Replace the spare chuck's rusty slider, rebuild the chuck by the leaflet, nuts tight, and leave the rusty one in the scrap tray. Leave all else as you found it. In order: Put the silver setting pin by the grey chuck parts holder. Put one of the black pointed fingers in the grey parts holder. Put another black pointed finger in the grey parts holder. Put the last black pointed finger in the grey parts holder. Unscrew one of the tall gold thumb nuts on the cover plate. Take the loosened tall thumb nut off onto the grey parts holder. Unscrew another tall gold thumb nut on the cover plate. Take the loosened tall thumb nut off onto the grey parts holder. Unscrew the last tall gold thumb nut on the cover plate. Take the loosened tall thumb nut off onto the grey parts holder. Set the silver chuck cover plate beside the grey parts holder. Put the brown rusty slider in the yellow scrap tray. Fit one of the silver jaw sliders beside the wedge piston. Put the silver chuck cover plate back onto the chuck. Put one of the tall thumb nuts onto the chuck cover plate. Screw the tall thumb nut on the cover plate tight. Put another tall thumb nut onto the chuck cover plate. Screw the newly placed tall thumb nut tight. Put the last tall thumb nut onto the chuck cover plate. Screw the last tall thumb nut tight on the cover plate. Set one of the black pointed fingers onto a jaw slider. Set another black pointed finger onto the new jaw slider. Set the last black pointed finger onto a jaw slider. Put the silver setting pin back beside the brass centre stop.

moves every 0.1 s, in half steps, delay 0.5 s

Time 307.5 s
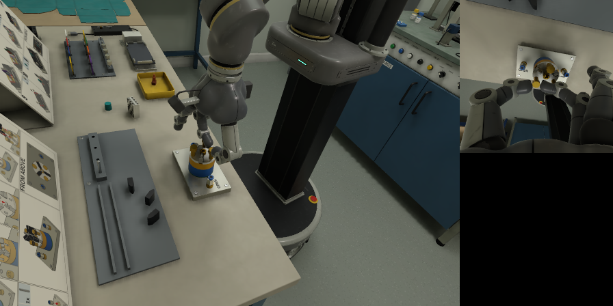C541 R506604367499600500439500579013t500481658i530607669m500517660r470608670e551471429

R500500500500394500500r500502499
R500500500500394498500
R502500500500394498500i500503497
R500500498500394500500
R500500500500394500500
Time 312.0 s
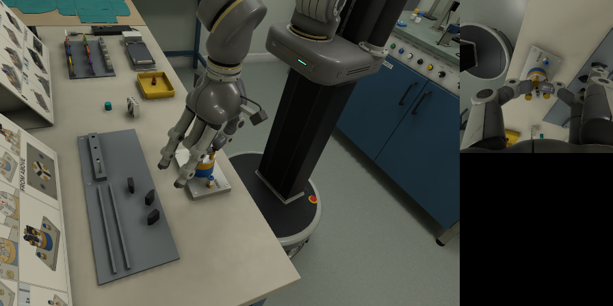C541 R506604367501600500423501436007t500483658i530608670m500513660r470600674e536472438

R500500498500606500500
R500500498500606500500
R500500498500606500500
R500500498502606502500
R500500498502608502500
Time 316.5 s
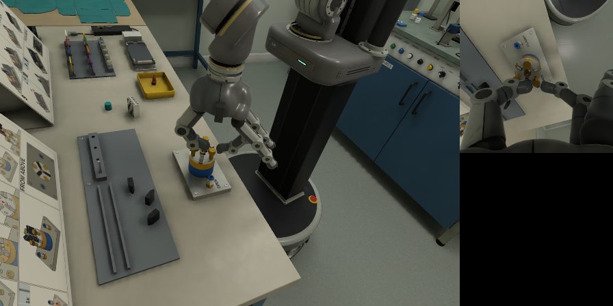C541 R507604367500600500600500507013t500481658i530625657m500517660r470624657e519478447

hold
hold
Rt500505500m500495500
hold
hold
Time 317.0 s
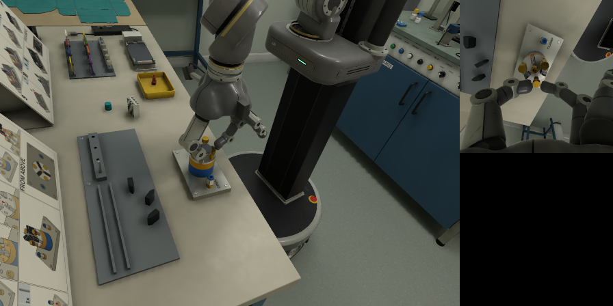C541 R507603367500600500573500568013t500481658i530625657m500517660r470624657e511482451

Rt500499500m500499500
Rt500502498i500499501m500495497r500499502
Rt500505496i500495504m500490494r500494505
Rt500508495i500491507m500486492r500493506
Ri500492507r500492506
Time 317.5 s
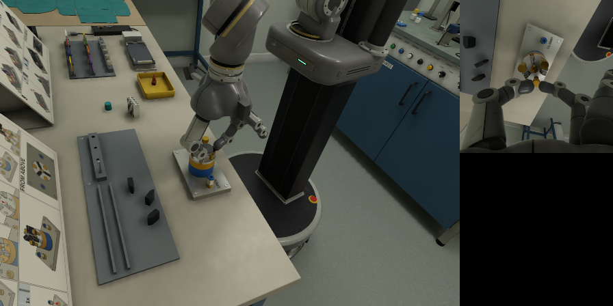C541 R507604367500600500574500567007t500484658i530625657m500514660r470624657e511482451

R500500500500504500500t500509495i500492506r500492506
R500500500500512500500i500492506r500492506
R500500500500534500500i500492505r500492505e518490493
R500500500500570500500i500492505m500485492r500492505e533480484
R500500498500594500500i500492505r500492505
R500500498500602500500i500492505r500492505
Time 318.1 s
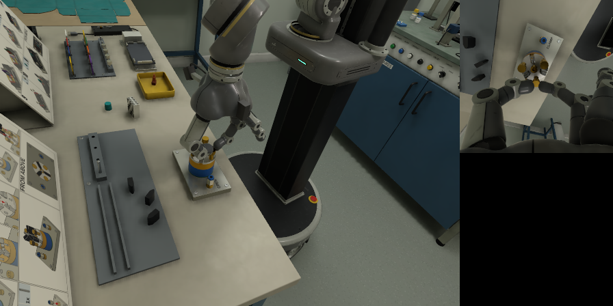C541 R507604368500600500574500567007t500484658i530617664m500514660r470617663e511482451

R500500498500602500500r500492505
R500500498500600500500r500493504
R500500498500602500500
R500500498500604500500
R500500498500606500500
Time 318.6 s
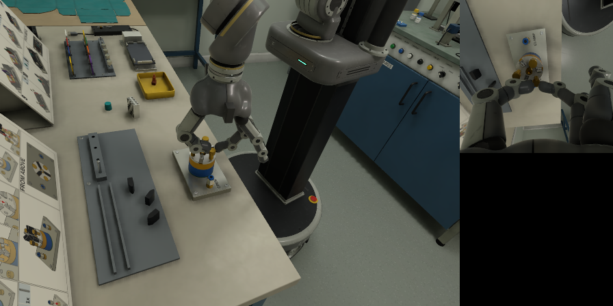C541 R507604367500600500599500514007t500484658i530604672m500514660r470605671e517479448

R500500498500606500500
R498500498500606500500
R498500498500606500500
R498500498500606500500
R498500498500606500500
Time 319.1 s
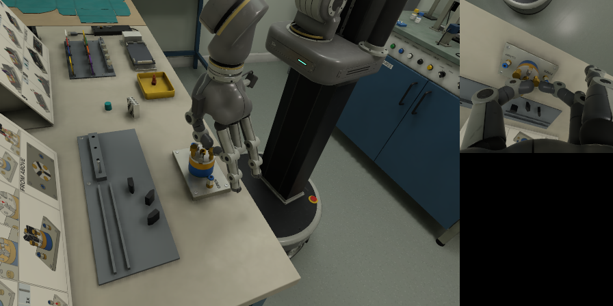C541 R507604367500600500565500424007t500484658i530600675m500514660r470597676e524475444

R498500498500606500500
R500500500500608502500
R500500500500608502500
R500500500500606500500
R500500500500606500500
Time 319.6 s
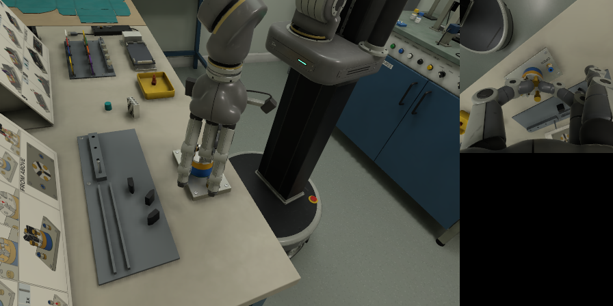C541 R507604367501600500467500406007t500483658i530600675m500513660r470597676e532473440

R500500500500606500500e521498488
R500500500500606500500
R500500500500606500500
R500500498502606502500
R500500498502606502500
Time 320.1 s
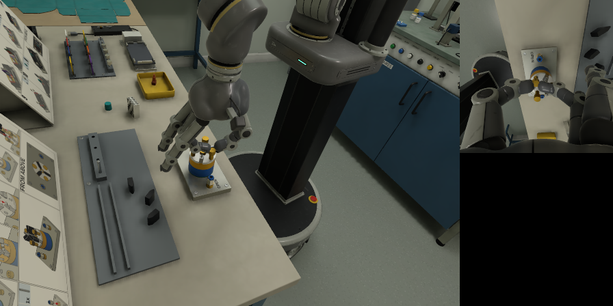C541 R507604367501600500402500481006t500483658i530600675m500513660r470597676e540471436

R500500498500608500500
R500500500500606500500
R500500500500606500500
R500500498500608500500
R502500498502598500500
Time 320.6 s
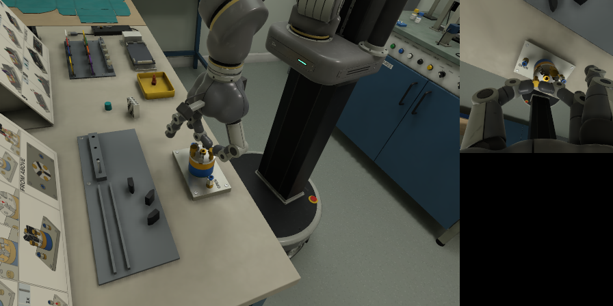C541 R507604368500600500434500575007t500483658i530600675m500513660r470597676e547471432

R504500498502556500500
hold
hold
Rt500508495m500486491r500499500
Rt500504498m500493496
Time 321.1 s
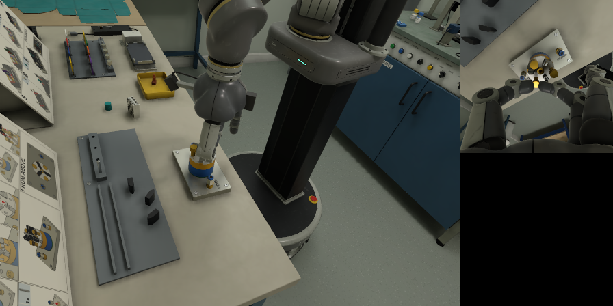C541 R506603368500600500531500595006t500484658i530600675m500514661r470597676e556472427

R502500498500500500500t500499500m500500501r500501500
Rt500498500m500502500r500501500
Rt500496500m500503500
Rt500495500m500504499
R500502502t500495500i500508495m500505500r500509495
Ri500514491m500503500r500515491
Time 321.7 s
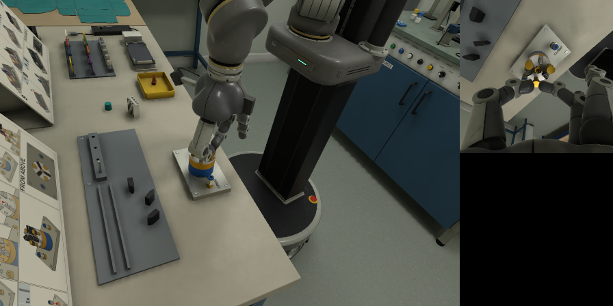C541 R507603368500600500545500589007t500484658i530600675m500514661r470596676e558473425

Ri500519487m500502500r500516490
Rm500500499r500515490
Ri500511491r500514490
Ri500507494r500510492
hold
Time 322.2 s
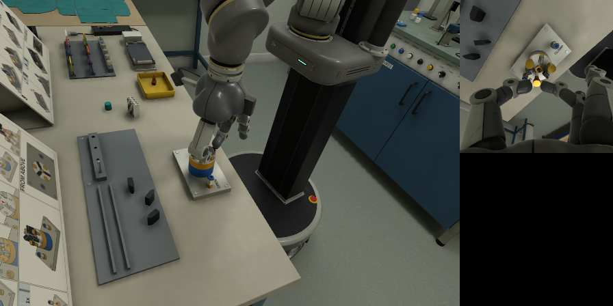C541 R507603367500600500545500589015t500480658i530601674m500518661r470598675e558473425

R498486500500496500500r500503497
R496468498500492500500
R486464495500476500500r500502498
R471476490500452500500r500504496
R459490485500432500500
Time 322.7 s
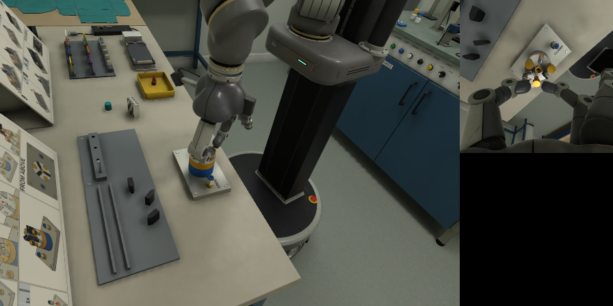C541 R507604367500600500545500589018t500478658i530622659m500519660r470621660e558473425

R455502483500420500500
R451510482500416500500e444522496
R450516480500414500500
R448520480498414500500
R451524482498414500500
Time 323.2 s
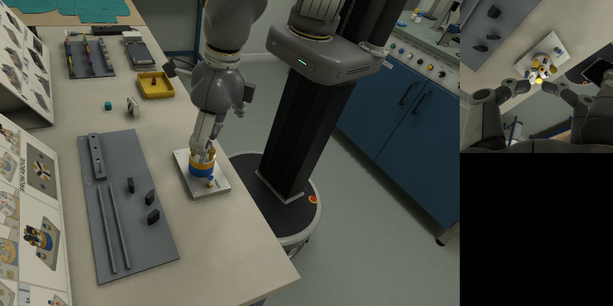C541 R503597366500600500526500597018t500478658i530624658m500519660r470622659e556471428

R451524482500414500500
R451526482500414500500
R451528482498414500500
R453530481498414500500
R453530481498416500500
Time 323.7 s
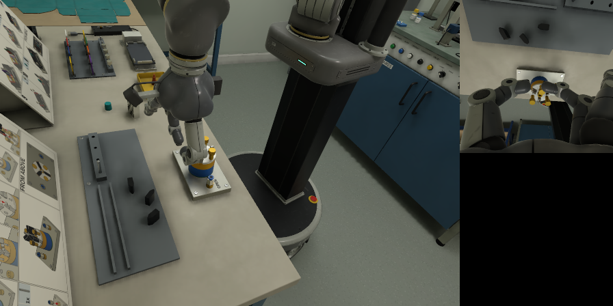C541 R490600361500600500447500585018t500478658i530624657m500519660r470622659e542478426

R453532481498418500500
R461526487500434500500
R473520492500454500500
R485510493498474500500
hold
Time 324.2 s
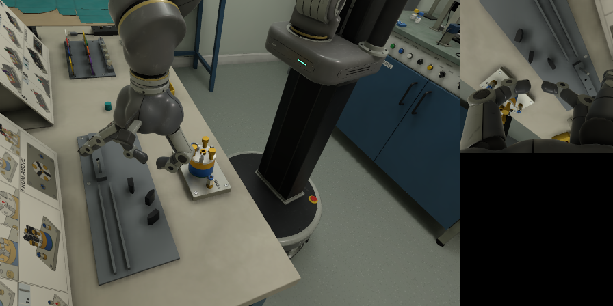C541 R476608356500600500401500517018t500478658i530624657m500519660r470622659e527489424

hold
hold
hold
R500504502
R500512502500496500500
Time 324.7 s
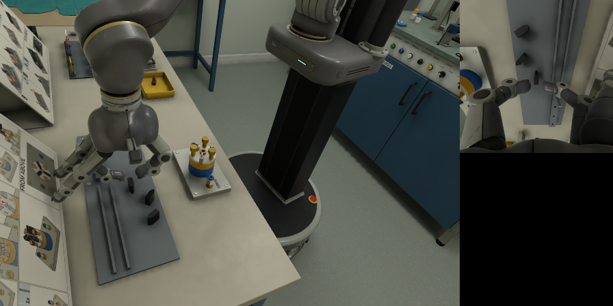C541 R467614352501600500407501463018t500478658i530624657m500519660r470622659e517499423

R500522502500494500500
R500522500
R500516500
hold
hold
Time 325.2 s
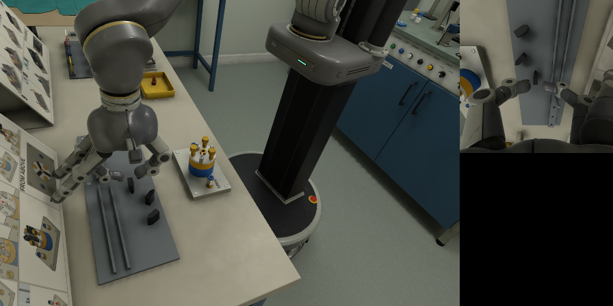C541 R467614352500600500407500463018t500478658i530624657m500519660r470622659e517499423

hold
hold
hold
Rt500505500m500495500r500503498
hold
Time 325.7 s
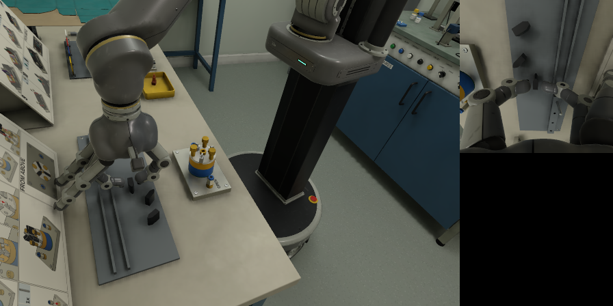C541 R467619352500600500408500460018t500478658i530624657m500519660r470622659e516501423

Rt500505500m500495500
Rt500504500m500495500
Rt500504500m500495500
Rt500504500m500495500
Rt500500499m500499500
Rt500501498i500499501m500496498r500498502
Rt500502498i500494505m500495497r500494505
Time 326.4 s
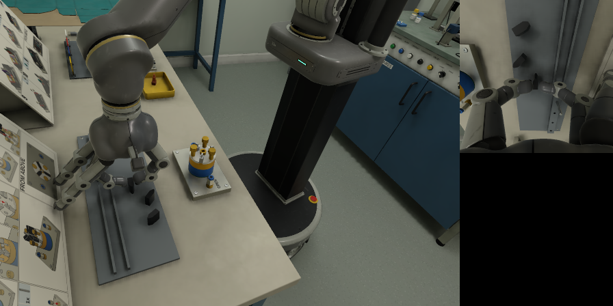C541 R467619352500600500408500460009t500482658i530624657m500515660r470624657e516501423

Rt500503498i500493506m500494497r500493506
R502490502i500493506m500496498r500492506
R506466504500498500500i500494505m500495498r500492506
R519442513500490502500t500504498i500495504r500492506
R538428527500480502500m500494497r500492505
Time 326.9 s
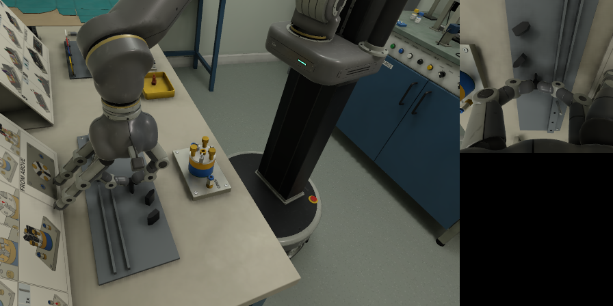C541 R467619352500600500408500460004t500484658i530624658m500511660r470624658e516501423

R557430538500472500500t500505498i500497502m500493496r500492505
R567438545502468498500t500506497i500497502m500492495r500493504
R572450549502464498500i500496503m500491495r500492505e534434554
R574460549502464498500i500494504m500490495r500492504e534440554
R572470547502466498500t500506497r500493504e533450546
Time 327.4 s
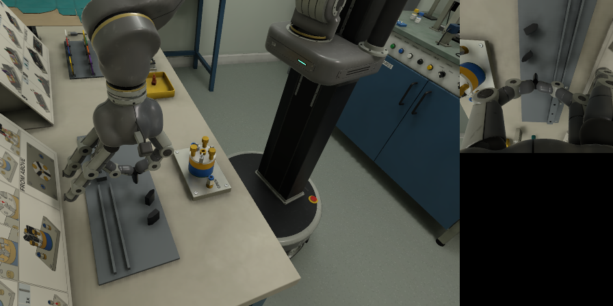C541 R470610354499600499411499455003t500484658i530614666m500510660r470612667e519495425

R565482543502468500500i500498501r500494503
R549498533502476500500i500498501
R528514520502488498500i500497502r500497501
R513524507502494498500
R504526502502498498500
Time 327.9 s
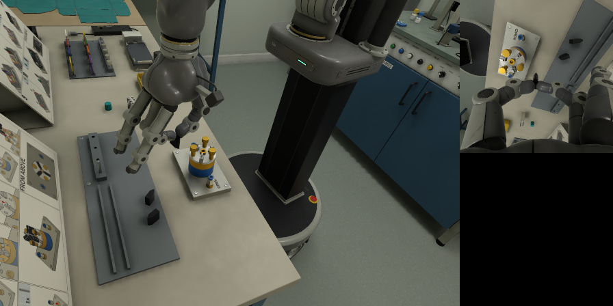C541 R489595367500600499429499429002t500485658i530608670m500510660r470600674e529475439

R500518500
Ri500501499
R500502500
hold
Ri500498501m500490494
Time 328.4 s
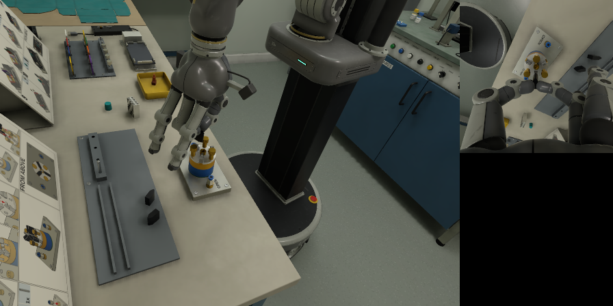C541 R499597373500600500442500419002t500484658i530604673m500510660r470595676e534469445

hold
Ri500496502
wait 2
R500500500502502498500i500497501
R498500500502504496500
R498502500502506498500
R500502500502504498500i500496501
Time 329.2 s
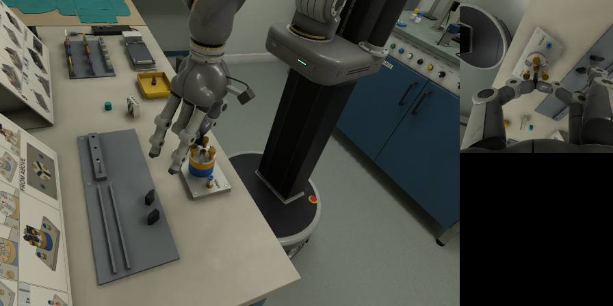C541 R499599373500600500441500419002t500484658i530601674m500510660r470595676e533470444

R500504500
R498510500
R500512500
R500514502
R500514500
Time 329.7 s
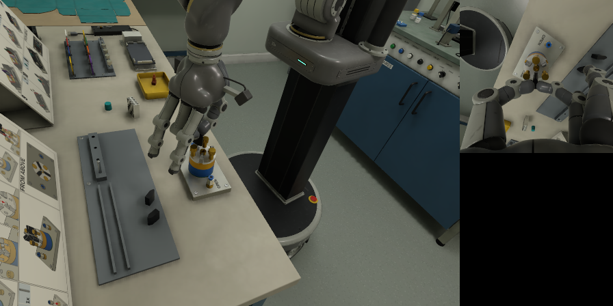C541 R498599373502600502439502421002t500484658i530598675m500510660r470595676e532471443

R500514500
hold
hold
hold
R500502502
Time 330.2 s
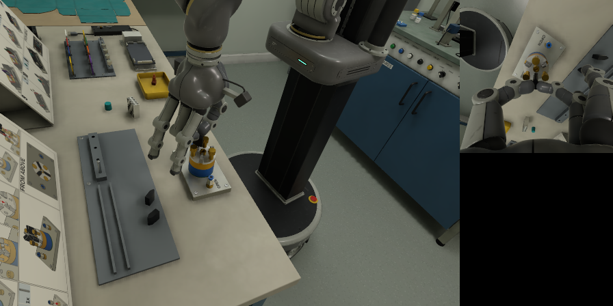C541 R498600373502600501439503421003t500484657i530594676m500511660r470595676e531472442

R500496502
R500492500
R502490500
R500492500
hold
hold
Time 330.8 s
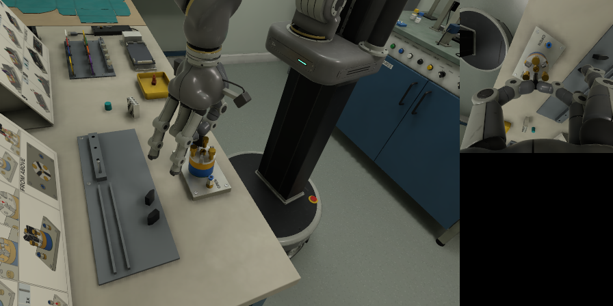C541 R498600373503600502439503421003t500485658i530594676m500511660r470595676e531472443

R500500500
hold
hold
R500502500502500502500
R500506498504500502500
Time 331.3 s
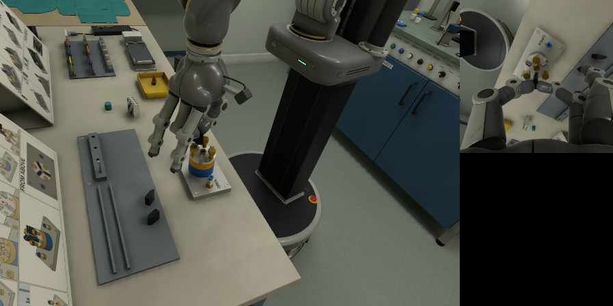C541 R498599373503600502439503421002t500485658i530594676m500510660r470595676e532471443

R500510498504500502500
R500512500
R500512502
R500510502
R500506500
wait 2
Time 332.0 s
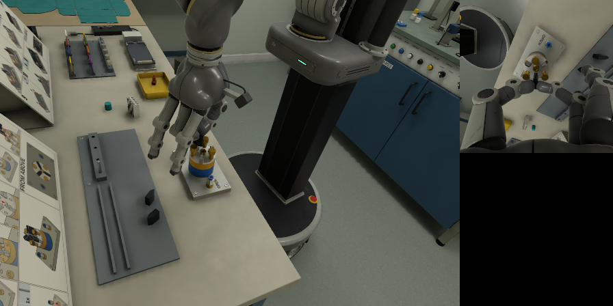C541 R498600373502600504439504421002t500485658i530594676m500510660r470595676e532472441

hold
hold
Rt500503499m500495497
Rt500500499m500499500
Rt500498500m500502500
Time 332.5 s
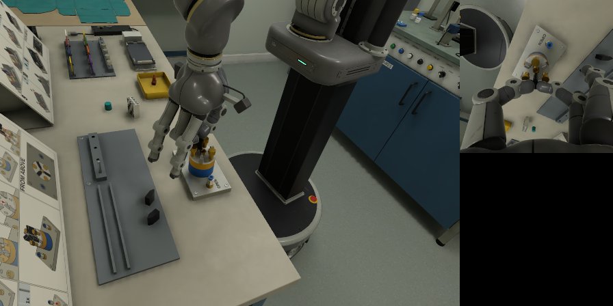C541 R498602373501600504439504421002t500485658i530594676m500510660r470595676e532473441

Rt500497500m500503500
Rt500495500m500505500
Rt500494500i500510495m500508500r500510495
Rt500496500i500516491r500519489
Ri500521488r500520488
Ri500516490r500519487
Ri500511493r500513491
Ri500509493r500508494
Ri500507494r500504497
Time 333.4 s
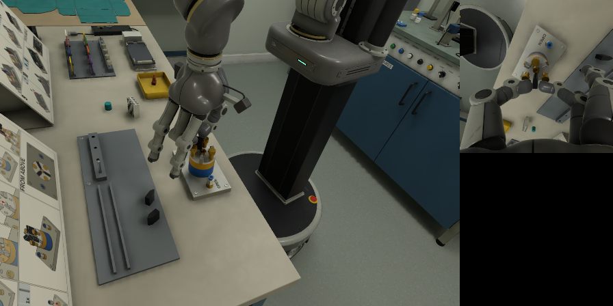C541 R498602373501600504439504421011t500480658i530596675m500515660r470596675e532473441

R500490500500498500500i500505496
R500470498500496500500r500501499
R493462484498482500500
R486470467498460500500
R478488447500440500500
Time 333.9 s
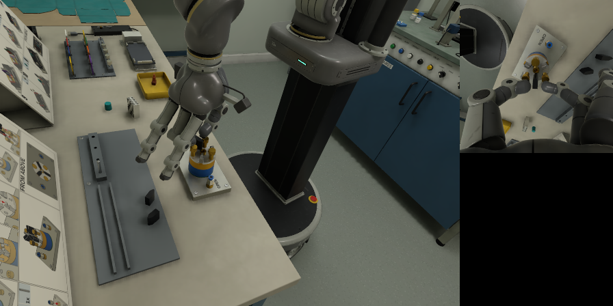C541 R498602373501600504439504421018t500478658i530619661m500519660r470623659e532473441

R475506436500424500500
R473520430498416500500
R471528430496416500500
R471536430496416500500
R471542428496416498500
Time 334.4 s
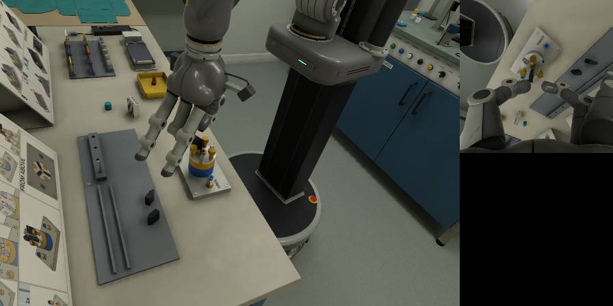C541 R497595369501600503452503412018t500478658i530625657m500519660r470624658e532472442

R471546430498418498500
R473550434498420500500
R480546447496436500500
R486536469496462500500
R493522484498482500500
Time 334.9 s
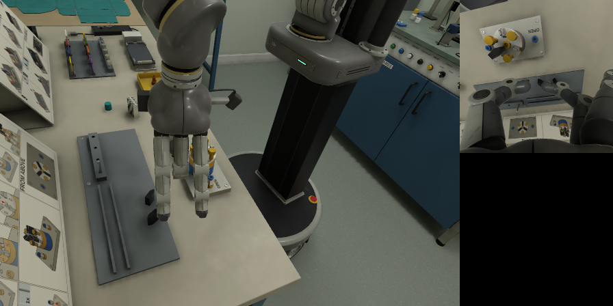C541 R489601350499600502528502404018t500478658i530624657m500519660r470624657e521487431

hold
R500502498498498502500
hold
hold
hold
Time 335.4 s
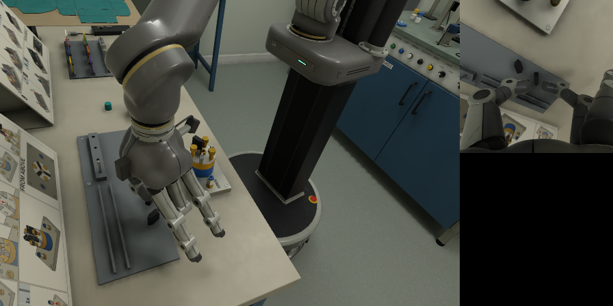C541 R482613335501600501580500440018t500478658i530624657m500519660r470624657e514507421

R500512500500502500500
R498522500
R498520500500502500500
R500512500
R500506500
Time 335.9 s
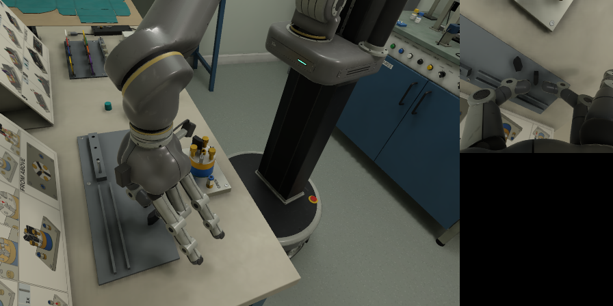C541 R482615334500600500582500443018t500478658i530624657m500519660r470624657e514508420

hold
hold
hold
hold
Rt500505500m500495500
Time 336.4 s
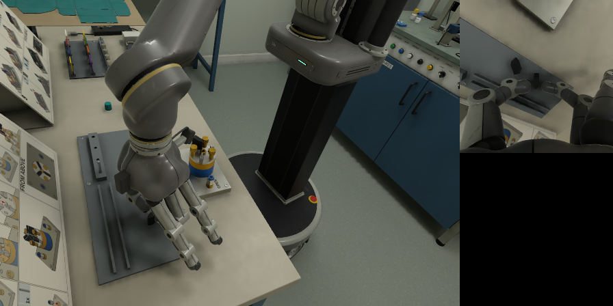C541 R482618334500600500581500442018t500478658i530624657m500519660r470624657e513510419

hold
Rt500505500m500495500
Rt500504500m500495500
Rt500504500m500495500
Rt500504500m500495500
Rt500500499m500499499
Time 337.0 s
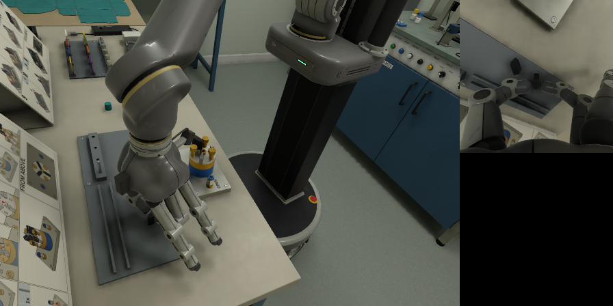C541 R482619334500600500581500442014t500480658i530624657m500517660r470624657e513511419

Rt500501498i500498502m500496497r500498502
R502488504i500495504m500495496r500495505
R505464508500502500500t500503498i500495505r500494505
R514444523500510500500i500495504m500496499r500495504
R529432546500518500500t500504498i500493505m500495498r500495504e507426548
